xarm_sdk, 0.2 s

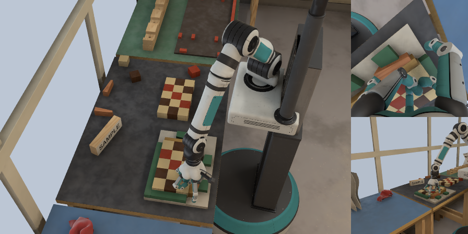R 254 475 57, -2 19 -98, 100 10 0, 39, tips 0 28 100, 59 -18 148, 16 22 109, -16 22 109, -82 -22 143. Base. Camera 96 1303 1467, 17 -63 -76, -97 -25 -1
arm.set_servo_cartesian([254.5, 475.3, 57.2, -179.9, -11.0, 95.6])
arm.set_gripper_position(208)
arm.move_thumb(0.0, 28.0, 100.5)
arm.move_index(58.9, -17.8, 147.6)
arm.move_middle(15.6, 21.9, 108.6)
arm.move_ring(-15.9, 22.0, 108.6)
arm.move_little(-82.1, -22.3, 143.4)
base.move(0.0, 0.0, 0.0)

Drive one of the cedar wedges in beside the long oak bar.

arm.set_servo_cartesian([254.6, 479.6, 58.3, -180.1, -12.0, 95.0])
arm.move_thumb(0.0, 28.1, 100.4)
arm.move_index(58.9, -17.6, 147.6)
arm.move_middle(15.6, 21.9, 108.7)
arm.move_ring(-16.0, 22.1, 108.7)
arm.move_little(-57.6, -22.6, 147.4)
